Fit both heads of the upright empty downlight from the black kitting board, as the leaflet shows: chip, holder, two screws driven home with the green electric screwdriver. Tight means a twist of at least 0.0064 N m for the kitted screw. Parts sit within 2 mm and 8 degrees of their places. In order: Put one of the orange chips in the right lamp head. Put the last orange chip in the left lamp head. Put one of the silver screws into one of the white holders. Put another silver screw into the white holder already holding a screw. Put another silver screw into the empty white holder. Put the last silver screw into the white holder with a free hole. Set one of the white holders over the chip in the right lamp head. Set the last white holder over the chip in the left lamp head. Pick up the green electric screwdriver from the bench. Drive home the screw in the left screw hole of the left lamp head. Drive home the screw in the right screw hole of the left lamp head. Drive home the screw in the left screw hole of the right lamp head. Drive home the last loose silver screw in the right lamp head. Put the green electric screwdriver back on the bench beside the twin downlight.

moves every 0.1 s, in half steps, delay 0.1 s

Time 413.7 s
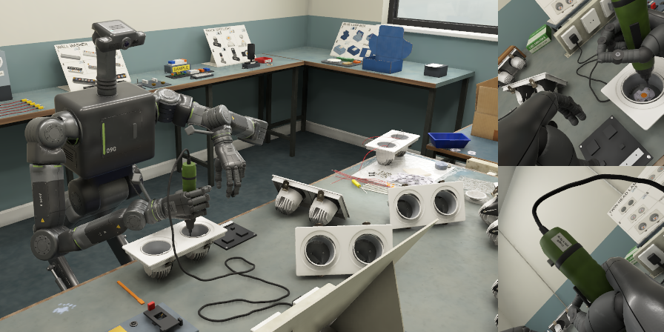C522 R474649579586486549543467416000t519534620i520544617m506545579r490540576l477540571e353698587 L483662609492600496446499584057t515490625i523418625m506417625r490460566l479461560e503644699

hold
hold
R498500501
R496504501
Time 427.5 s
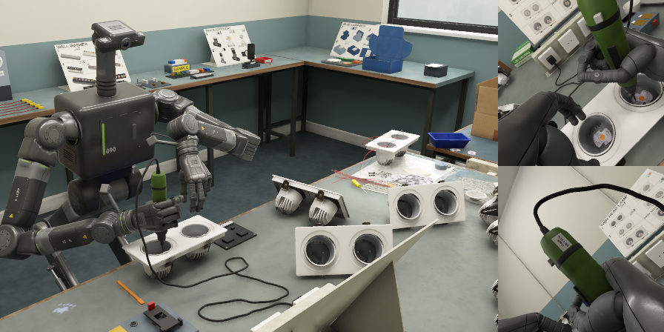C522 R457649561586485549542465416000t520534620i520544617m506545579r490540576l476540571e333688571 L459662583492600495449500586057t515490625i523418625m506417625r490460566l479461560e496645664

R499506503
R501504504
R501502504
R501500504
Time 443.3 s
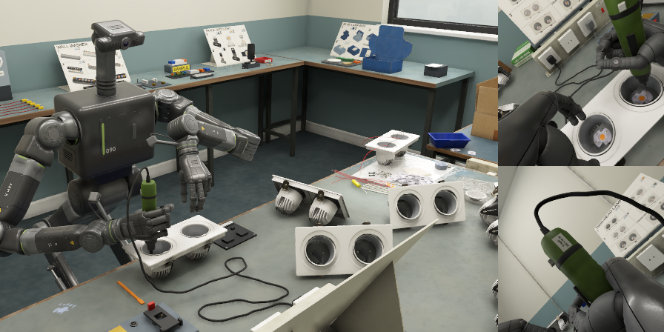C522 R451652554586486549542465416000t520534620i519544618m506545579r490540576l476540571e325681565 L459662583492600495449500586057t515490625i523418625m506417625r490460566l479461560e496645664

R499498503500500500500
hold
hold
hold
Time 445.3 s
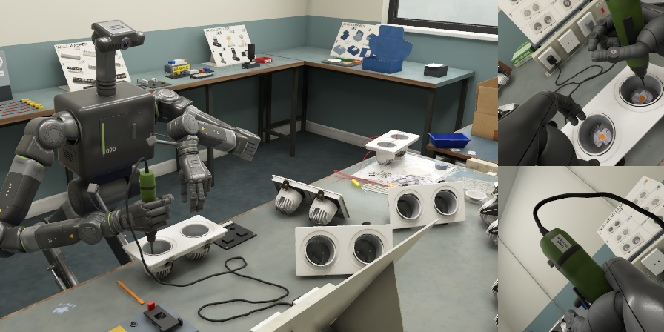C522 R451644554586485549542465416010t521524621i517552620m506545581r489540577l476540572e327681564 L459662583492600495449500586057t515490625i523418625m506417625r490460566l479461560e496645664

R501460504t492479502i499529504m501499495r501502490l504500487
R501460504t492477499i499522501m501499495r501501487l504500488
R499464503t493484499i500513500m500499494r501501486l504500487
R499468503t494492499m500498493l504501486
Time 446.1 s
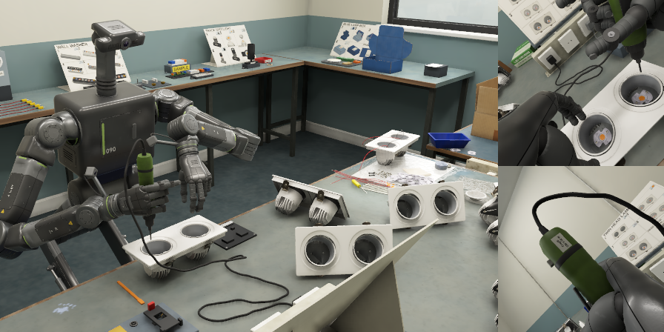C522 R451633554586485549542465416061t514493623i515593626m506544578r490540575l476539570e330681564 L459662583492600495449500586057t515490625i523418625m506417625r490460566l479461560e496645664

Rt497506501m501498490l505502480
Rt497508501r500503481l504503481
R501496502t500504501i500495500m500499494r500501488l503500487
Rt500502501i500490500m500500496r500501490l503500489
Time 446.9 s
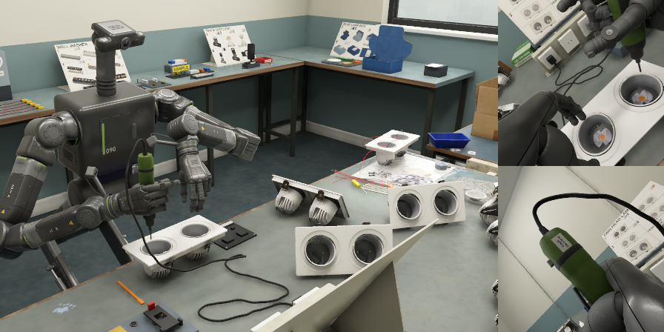C522 R451633554586485549542465416054t517492623i515578626m506544579r490539575l477539570e331682563 L459662583492600495449500586057t515490625i523418625m506417625r490460566l479461560e496645664

Rt498510502i500497500
Rt499523502i501489497
Rt500538501i503478493
Rt500546497i504470488
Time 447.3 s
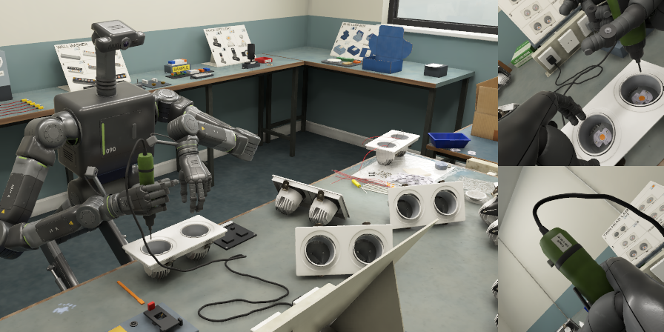C522 R451633554586485549542465416042t518500624i516568624m506544579r490539575l476540570e331682563 L459662583492600495449500586057t515490625i523418625m506417625r490460566l479461560e496645664

Ri503479492
Ri501493497
Rt498520497i499502502
Rt498513499i499506503
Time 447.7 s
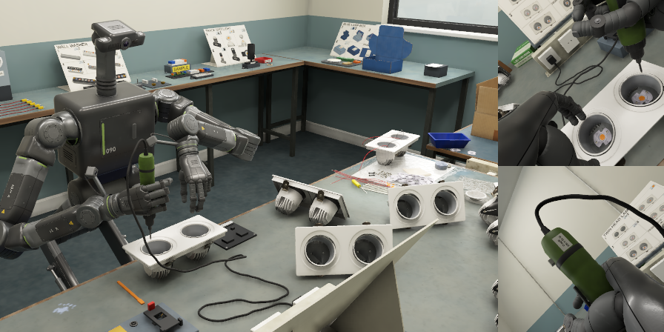C522 R451633554586485549542465416006t519523623i519544616m506545579r490540576l476540570e331682564 L459662583492600495449500586057t515490625i523418625m506417625r490460566l479461560e496645664

Rt498504501i499509504
R503496501t497494502i498514505
R504496499t497493502i498517506
R506496498t496499501i497515505m501498496l502499489
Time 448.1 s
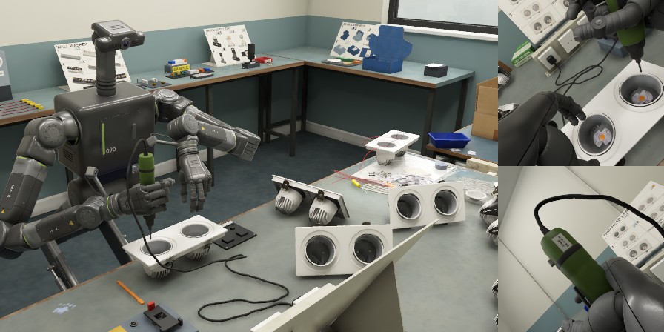C522 R452633554586485549542465416026t518511625i517559622m506545579r490540576l476540570e331681563 L459662583492600495449500586057t515490625i523418625m506417625r490460566l479461560e496645664

R506496498t496516499m501498495r500503491l502499488
R506496498t496522498m501498494r500501488l502499487
R506496498t495524498m500499494r500503489l502500486
R506498498t495522498r500502486l502500485
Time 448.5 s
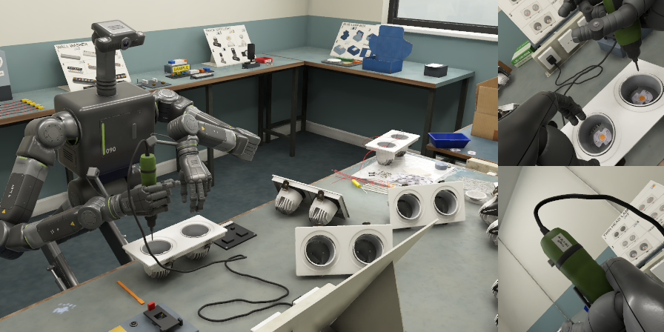C522 R453633553586485549542465416026t518516624i515568625m506545579r490540576l476540570e332681563 L459662583492600495449500586057t515490625i523418625m506417625r490460566l479461560e496645664

R506498500t495521498m500499493r500502485l502500484
R506496500t496520498r500502484l502500483
R506496498t496520497m501497492r500503483l502501482
R506496498t496520497m501497491r500504485l502501481
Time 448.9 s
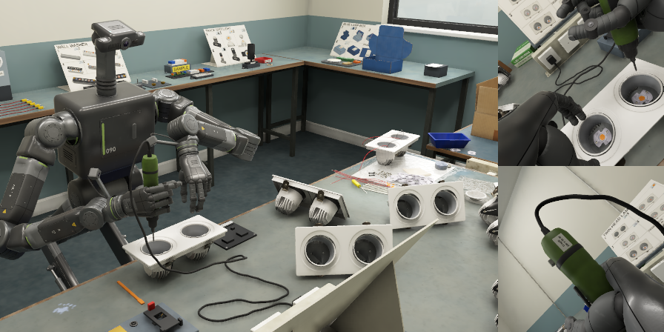C522 R454633552586485549542465416021t516521624i515568625m506545579r490540575l476540570e333680562 L459662583492600495449500586057t515490625i523418625m506417625r490460566l479461560e496645664

R504496499t496521497m501498492r500503482l502502480
Rt496520498m501498491r500504481
R501496502t496520498l502501479
Rr500504480
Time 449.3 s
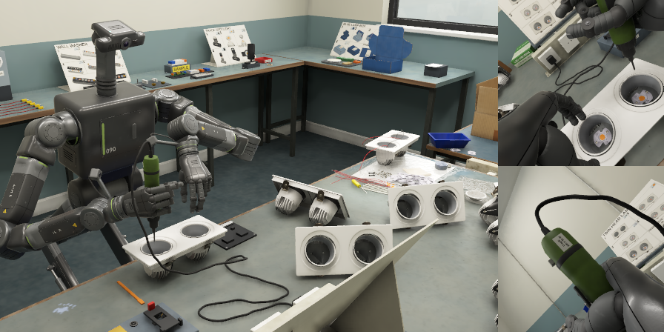C522 R455633551586485549542465416019t516522624i515568625m506545579r490540575l476540570e333680561 L459662583492600495449500586057t515490625i523418625m506417625r490460566l479461560e496645664

Rt496521497m500498490r500505482l503501478
Rr500503479
Rm500498489r500504481
Rt496521497r500503478
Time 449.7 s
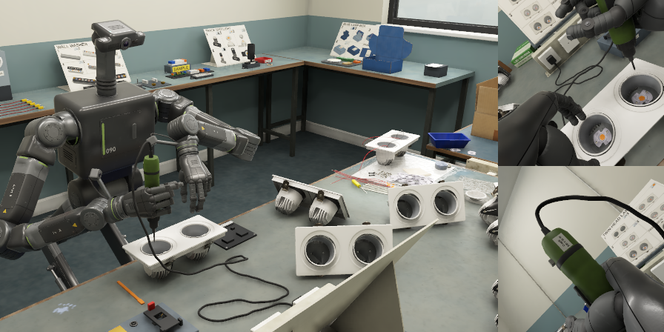C522 R455634551586485549542465416020t515522624i515568625m506545579r490540575l476540570e333680561 L459662583492600495449500586057t515490625i523418625m506417625r490460566l479461560e496645664

Rm501498488r500504480
Rr501503478
Rt496521497m501498487r501504479l504501479
Rt496515498m501498488r501502480l504501480
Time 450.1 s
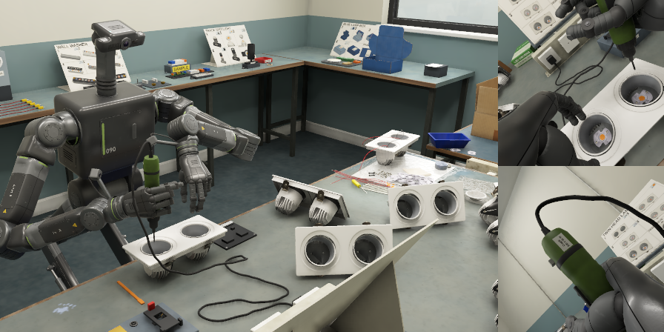C522 R455634551586485549542465416020t515522624i515568625m506545578r490539575l476539570e333680561 L459662583492600495449500586057t515490625i523418625m506417625r490460566l479461560e496645664

Rt499505500i500494500m500498494r500501488l504500487
Rt499502500i500489500m500499495r500501490l503500489
Rt499504500i500495500m500499496r500501491l503500490
Rt499518497i501494497
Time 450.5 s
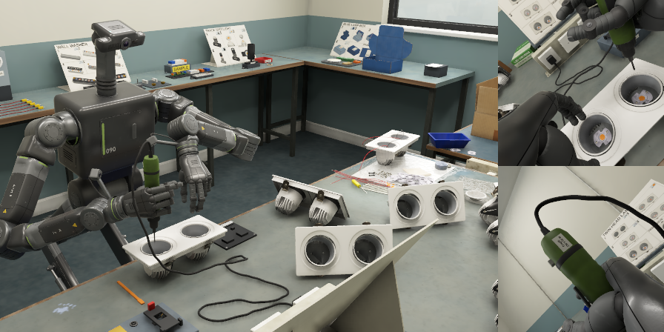C522 R455634551586485549542465416022t517516625i516560625m506545579r490539575l476540570e333680561 L459662583492600495449500586057t515490625i523418625m506417625r490460566l479461560e496645664

Rt500533492i503484491
Rt502544485i506473485
Ri504479488
Rt500527490i502491496
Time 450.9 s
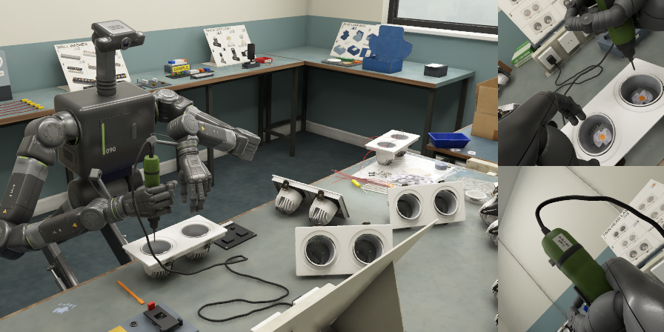C522 R455634551586485549542465416000t520534620i519543616m506545579r490540576l476540570e333680561 L459662583492600495449500586057t515490625i523418625m506417625r490460566l479461560e496645664

Ri501494498
Ri501494497
Ri502492496
Ri502491495
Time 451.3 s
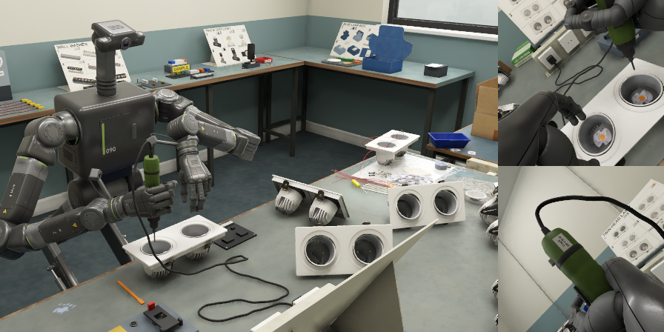C522 R455634551586485549542465416000t520534620i519544618m506545579r490540576l476540570e333680561 L459662583492600495449500586057t515490625i523418625m506417625r490460566l479461560e496645664

hold
hold
Ri502492495
hold
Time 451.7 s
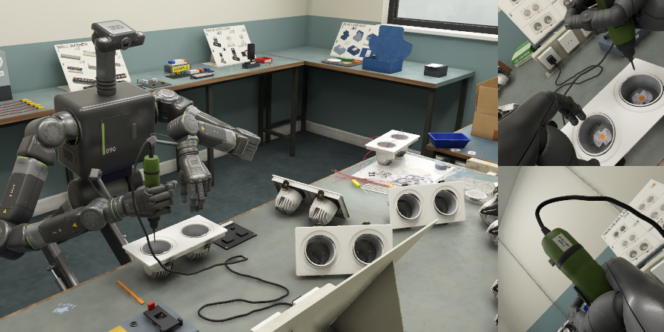C522 R455634551586485549542465416000t520534620i519544617m506545579r490540576l476540570e333680561 L459662583492600495449500586057t515490625i523418625m506417625r490460566l479461560e496645664

hold
hold
hold
hold
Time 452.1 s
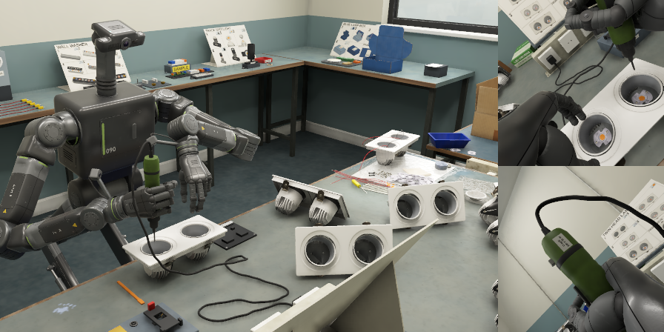C522 R455634551586485549542465416000t520534620i519544617m506545579r490540576l476540570e333680561 L459662583492600495449500586057t515490625i523418625m506417625r490460566l479461560e496645664

hold
hold
hold
hold
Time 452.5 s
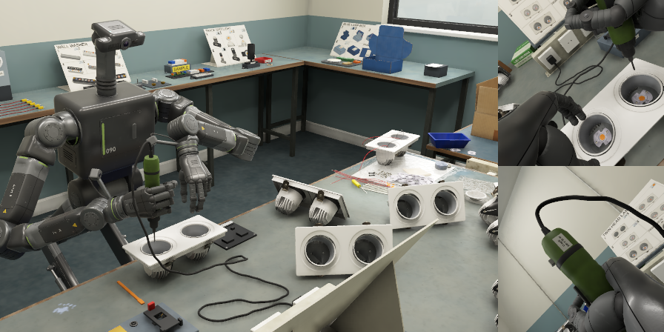C522 R455634551586485549542465416000t520534620i519544617m506545579r490540576l476540570e333680561 L459662583492600495449500586057t515490625i523418625m506417625r490460566l479461560e496645664

hold
hold
hold
hold
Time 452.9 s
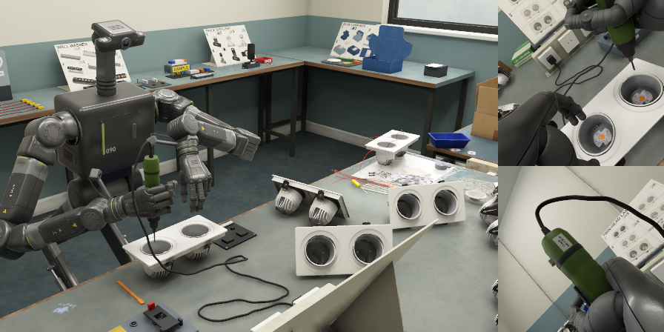C522 R455634551586485549542465416000t520534620i519544617m506545579r490540576l476540570e333680561 L459662583492600495449500586057t515490625i523418625m506417625r490460566l479461560e496645664

hold
R498502507
R493508511
R486520517498500501500
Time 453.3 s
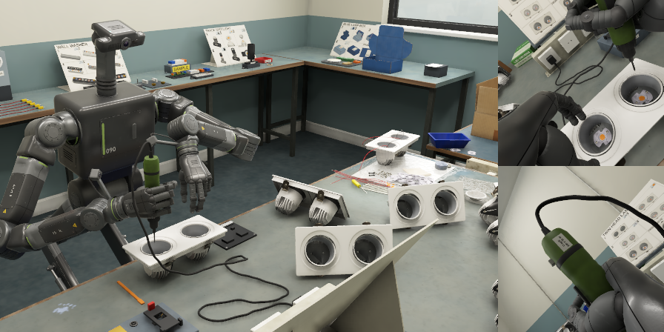C522 R455634552586485549542465416000t520534620i519544617m506545579r490540576l476540570e333680561 L459662583492600495449500586057t515490625i523418625m506417625r490460566l479461560e496645664

R481530519
R483540518
R486544515498500501500
R495542510i501493496
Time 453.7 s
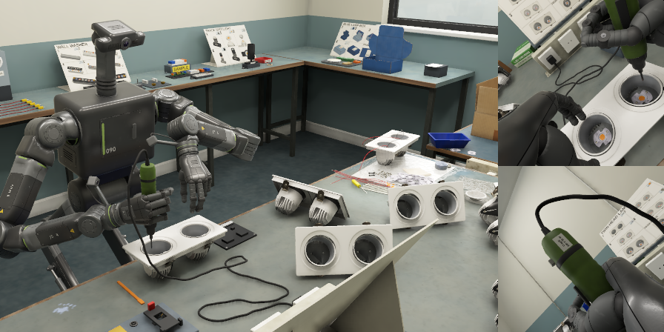C522 R451642555586484549541465416000t520534620i519544617m506545579r490540576l476540570e327682565 L459662583492600495449500586057t515490625i523418625m506417625r490460566l479461560e496645664

R498538507t500525490
R501524504
R501514502i500492495
Ri500491495
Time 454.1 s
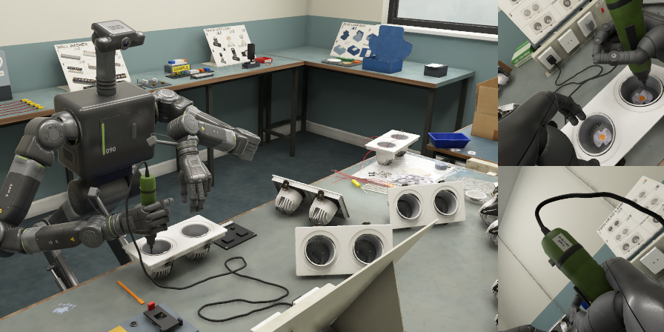C522 R451648555586484549541465416000t520535620i520545618m506545579r490540576l476540570e326681565 L459662583492600495449500586057t515490625i523418625m506417625r490460566l479461560e496645664

hold
R499496504
hold
Ri501492496
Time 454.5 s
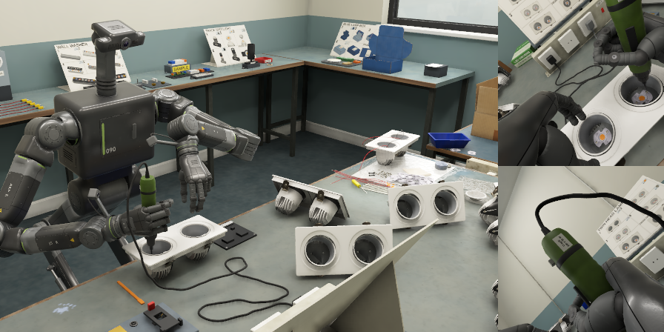C522 R451649555586484549541465416000t520535620i519544617m506545579r490540576l476540570e326681565 L459662583492600495449500586057t515490625i523418625m506417625r490460566l479461560e496645664

hold
Ri501491495
hold
hold
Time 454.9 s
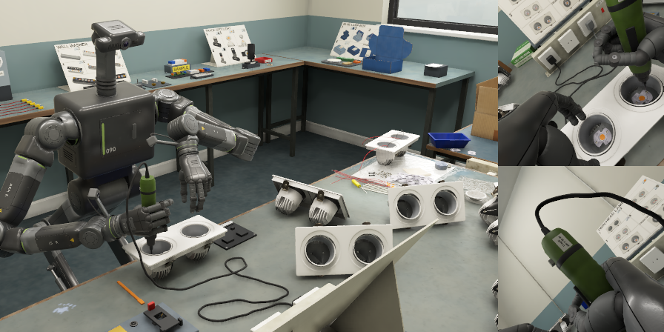C522 R451649555586484549541465416000t520535620i520545618m506545579r490540576l476540570e326681565 L459662583492600495449500586057t515490625i523418625m506417625r490460566l479461560e496645664

hold
hold
Rt501524491
hold
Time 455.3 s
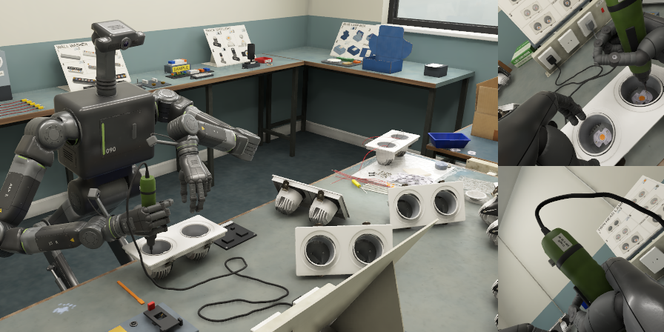C522 R451649555586484549541465416000t520535620i519545618m506545579r490540576l476540570e326681565 L459662583492600495449500586057t515490625i523418625m506417625r490460566l479461560e496645664

hold
R499500504
R500502506
R500506506
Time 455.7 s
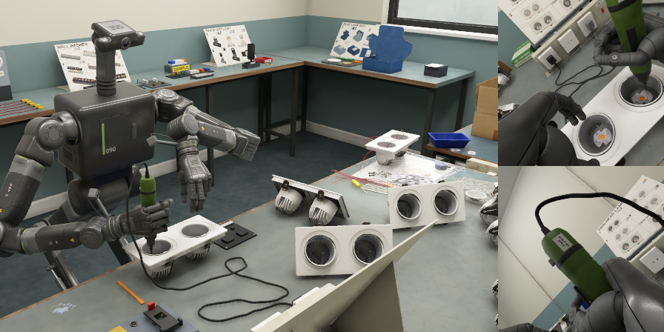C522 R451649555586484549541465416000t520535620i519544618m506545579r490540576l476540570e326681565 L459662583492600495449500586057t515490625i523418625m506417625r490460566l479461560e496645664

R501504504
R501502504
R501500502
hold
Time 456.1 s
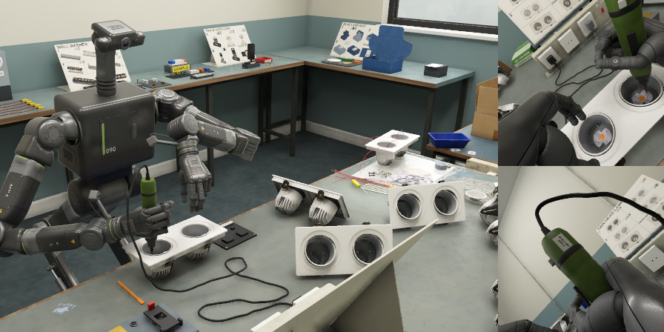C522 R451650556586484549541465416000t520535620i519544618m506545579r490540576l476540570e326682566 L459662583492600495449500586057t515490625i523418625m506417625r490460566l479461560e496645664

R499502503
hold
R499498504
R501498504
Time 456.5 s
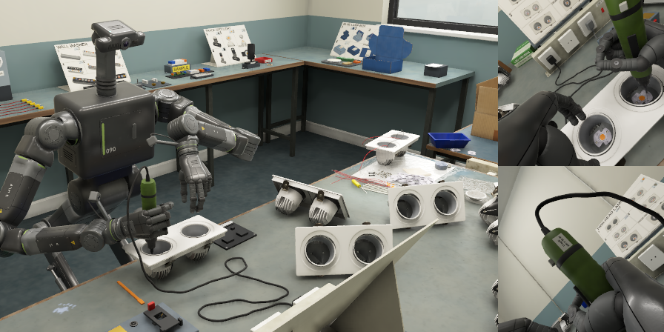C522 R451651556586484549541465416000t520535620i519544618m506545579r490540576l476540570e325682566 L459662583492600495449500586057t515490625i523418625m506417625r490460566l479461560e496645664

hold
R501498502
hold
hold
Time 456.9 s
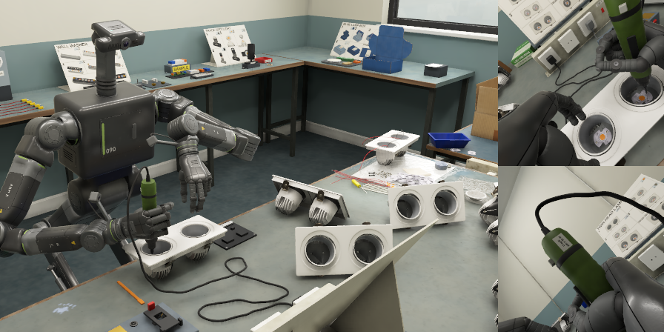C522 R451652556586484549541465416000t520535620i519544618m506545579r490540576l476540570e325682566 L459662583492600495449500586057t515490625i523418625m506417625r490460566l479461560e496645664

hold
hold
hold
hold
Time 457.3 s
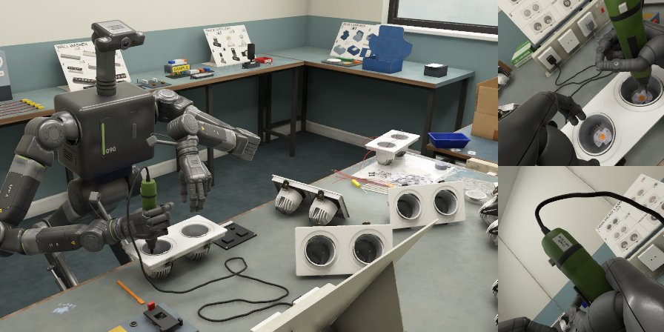C522 R451652556586485549542465416000t520535620i519544618m506545579r490540576l476540570e325682566 L459662583492600495449500586057t515490625i523418625m506417625r490460566l479461560e496645664

hold
hold
hold
hold
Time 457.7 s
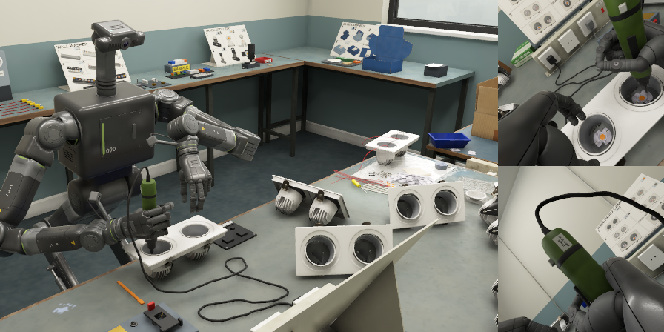C522 R451652556586485549542465416000t521535620i519544618m506545579r490540576l476540570e325682566 L459662583492600495449500586057t515490625i523418625m506417625r490460566l479461560e496645664

hold
hold
hold
hold
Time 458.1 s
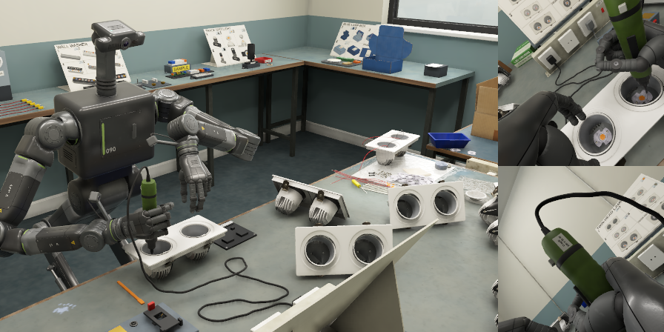C522 R451652556586485549542465416000t521535620i519544618m506545579r490540576l476540570e325682566 L459662583492600495449500586057t515490625i523418625m506417625r490460566l479461560e496645664

hold
hold
hold
hold
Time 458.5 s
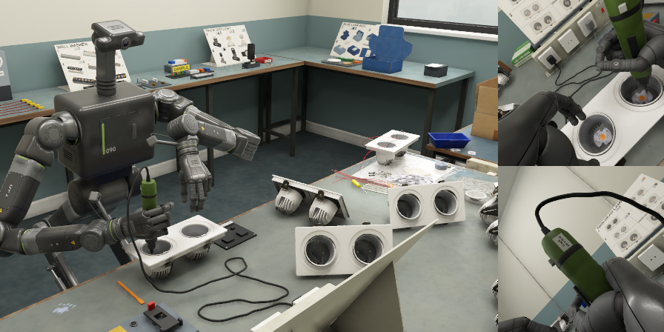C522 R451652556586485549542465416000t521535620i519544618m506545579r490540576l476540570e325682566 L459662583492600495449500586057t515490625i523418625m506417625r490460566l479461560e496645664

hold
hold
hold
hold
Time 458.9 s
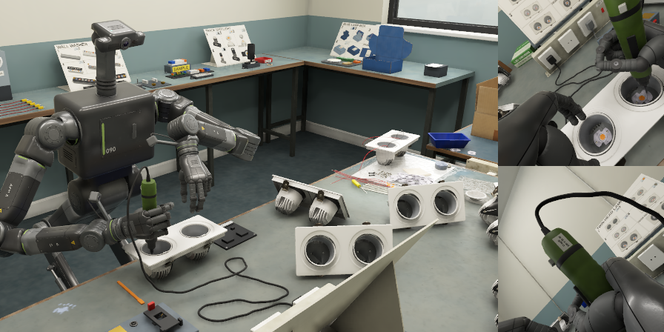C522 R451652556586485549542465416000t521535620i519544618m506545579r490540576l476540570e325682566 L459662583492600495449500586057t515490625i523418625m506417625r490460566l479461560e496645664

hold
hold
hold
hold
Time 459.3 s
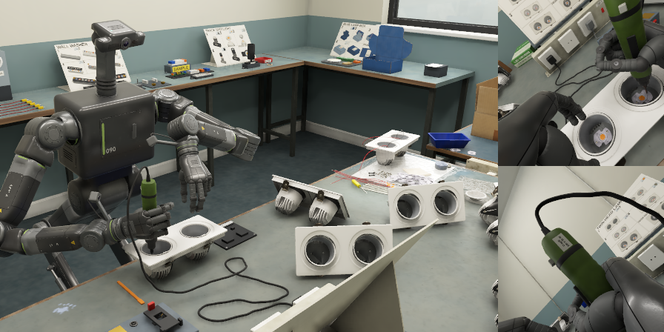C522 R451652556586485549542465416000t521535620i519544618m506545579r490540576l476540570e325682566 L459662583492600495449500586057t515490625i523418625m506417625r490460566l479461560e496645664

hold
hold
hold
hold
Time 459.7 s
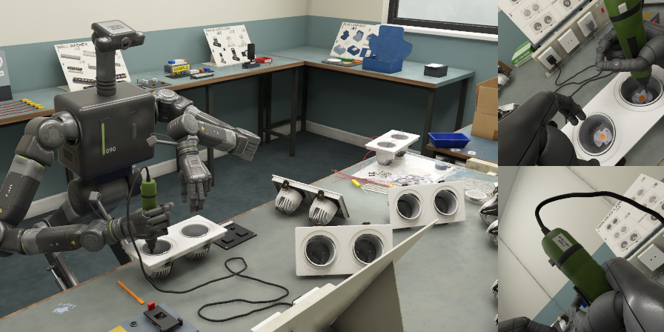C522 R451652556586485549542465416000t521535620i519544618m506545579r490540576l476540570e325682566 L459662583492600495449500586057t515490625i523418625m506417625r490460566l479461560e496645664

R499498504
hold
hold
R501498502
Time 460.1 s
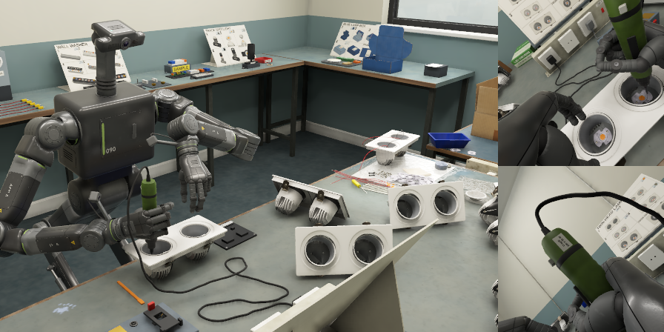C522 R451652556586485549542465416000t521535620i519544618m506545579r490540576l476540570e325682566 L459662583492600495449500586057t515490625i523418625m506417625r490460566l479461560e496645664

hold
hold
hold
hold
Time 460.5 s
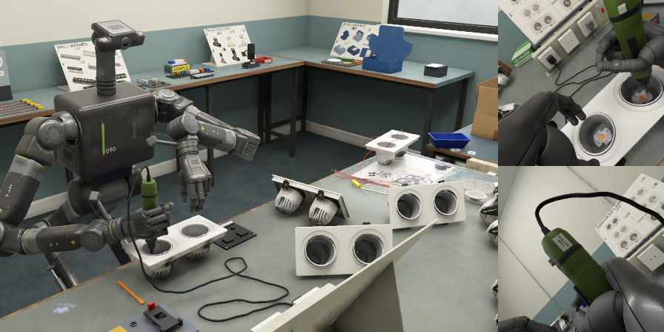C522 R451652556586485549542465416000t521535620i519544618m506545579r490540576l476540570e325682566 L459662583492600495449500586057t515490625i523418625m506417625r490460566l479461560e496645664

hold
hold
hold
hold
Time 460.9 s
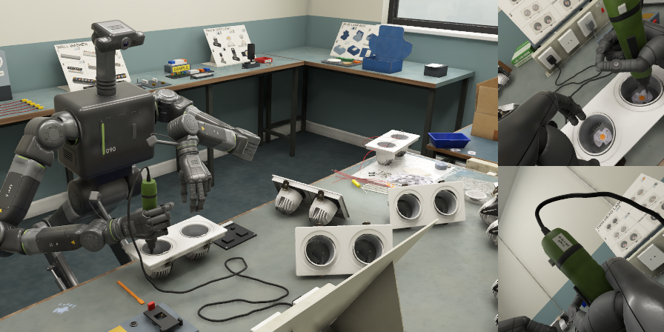C522 R451652556586485549542465416000t521535620i519544618m506545579r490540576l476540570e325682566 L459662583492600495449500586057t515490625i523418625m506417625r490460566l479461560e496645664

hold
hold
hold
hold
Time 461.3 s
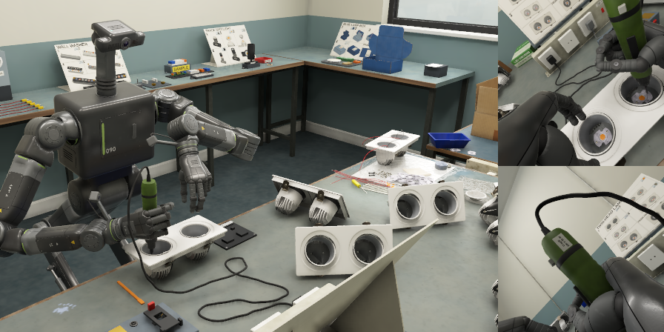C522 R451652556586485549542465416000t521535620i519544618m506545579r490540576l476540570e325682566 L459662583492600495449500586057t515490625i523418625m506417625r490460566l479461560e496645664

hold
hold
hold
hold
